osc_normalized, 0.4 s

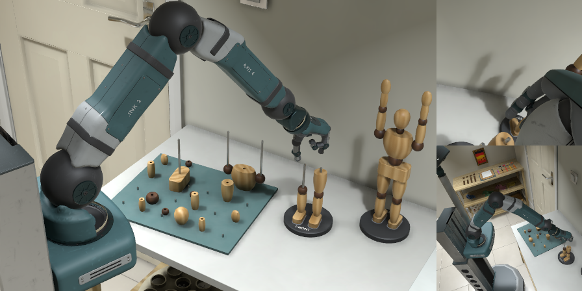R 693 8 215, 9 15 -98, 97 -23 6, 32, tips 15 14 124, 15 79 126, 7 43 74. Camera -395 -1052 1194, 51 67 -54, 80 -60 0

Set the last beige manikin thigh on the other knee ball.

[-0.133, 0.224, 0.003, -0.251, -0.068, 0.378, 0.33, 0.000, 0.000, 0.000, 0.000, 0.000, 0.000, 0.000, 0.000, 0.000]
